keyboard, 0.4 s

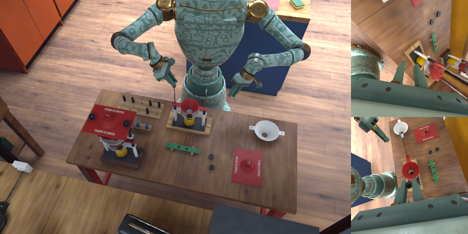R -36 1026 911, 51 85 -12, -23 0 -97, 15. L 265 1170 945, -46 84 -28, -72 -54 -44, 24. Base. Camera 1365, -2 82 57, 100 3 0

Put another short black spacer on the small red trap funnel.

R> f61 x5
